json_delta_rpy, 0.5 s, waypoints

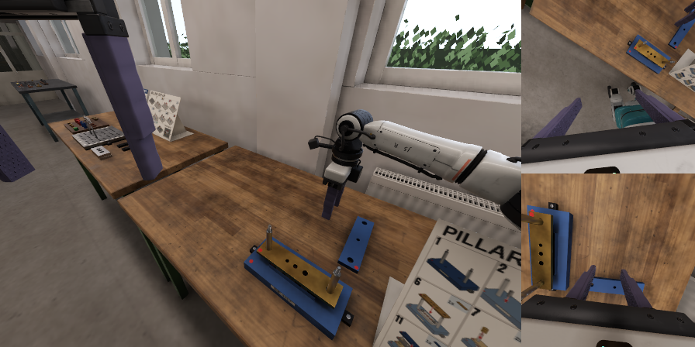R 575 -223 126, 0 0 -100, 77 -63 0, 59. L 328 178 429, 0 0 -100, 0 -100 0, 128. Base. Camera 159 -2 528, 84 -2 -55, -2 -100 0

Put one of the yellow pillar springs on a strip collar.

{"right": {"position": {"x": -36.3, "y": -144.3, "z": -3.6}, "rotation": {"roll": 0.2, "pitch": 0.1, "yaw": 0.9}, "grip": 0.44}, "left": {"position": {"x": -0.1, "y": 0.1, "z": 0.0}, "rotation": {"roll": 0.1, "pitch": 0.0, "yaw": 0.0}}, "base": {"forward": -0.3, "left": 0.0, "turn_left": 0.0}}
